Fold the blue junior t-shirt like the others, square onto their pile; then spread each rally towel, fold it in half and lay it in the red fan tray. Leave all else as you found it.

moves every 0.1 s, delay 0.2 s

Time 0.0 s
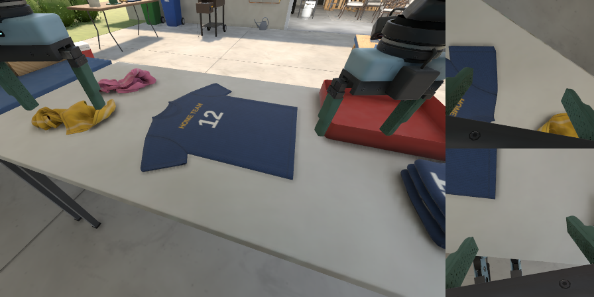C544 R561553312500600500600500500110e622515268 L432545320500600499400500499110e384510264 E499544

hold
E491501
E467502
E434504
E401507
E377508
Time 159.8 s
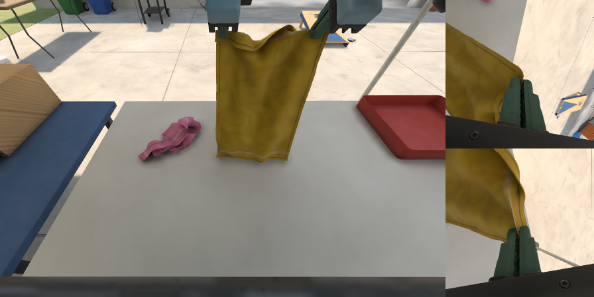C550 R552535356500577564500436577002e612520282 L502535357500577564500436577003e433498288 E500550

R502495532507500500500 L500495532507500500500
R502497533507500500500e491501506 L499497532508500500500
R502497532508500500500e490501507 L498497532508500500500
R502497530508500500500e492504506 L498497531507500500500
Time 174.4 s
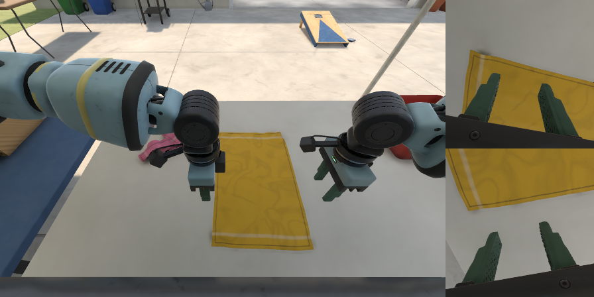C550 R565604303500600496501504600048e633545266 L493604303500600495500505600049e418529298 E500550

R493517530502501500500 L510516531502501500500
R494519527502501500500 L509519528502501500500
R494520524502501500500 L509520525503500499500
R495523520502501500500 L508523521502500499500
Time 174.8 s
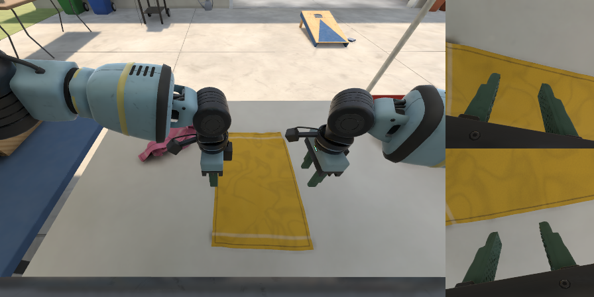C550 R563610314500600498501502600048e627548273 L496610315499600497501503600049e424533300 E500550

R496525517 L506525519
R497527514 L505528516e513516502
R498528511 L504528513501500500500e511514501
R498523507 L503523508
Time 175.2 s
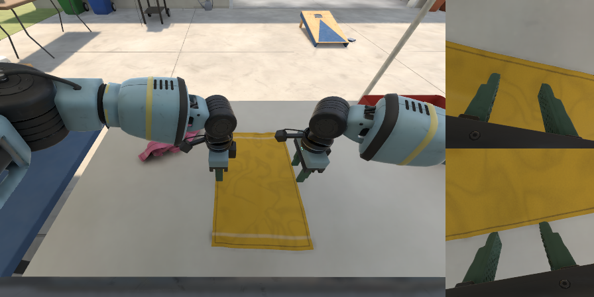C550 R561621324500600500503500600048e622553278 L500621325500600499502501600049e430540301 E500550

R499516504 L502515505
R499507502 L501507502
hold
hold
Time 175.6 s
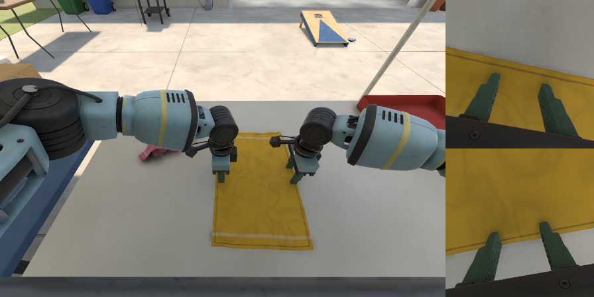C550 R560630327500600500502500600048e619557280 L501630328500600500502500600049e434546302 E500550

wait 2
R500503500 L499503500
R500506500 L499506500
R500507501 L499507500
R500507501 L499507500
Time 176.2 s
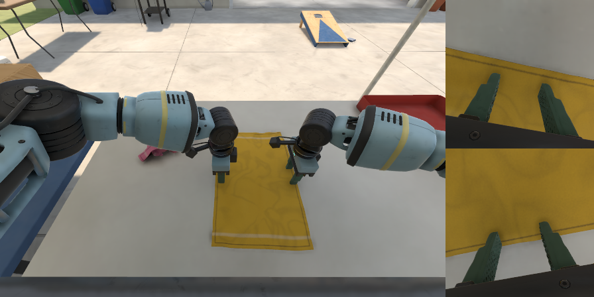C550 R560630327500600500502500600048e618558280 L501630328500600500502500600049e434547302 E500550

R500507501 L499507500
R500507500 L500507500
R500506500 L500505500
L500504500
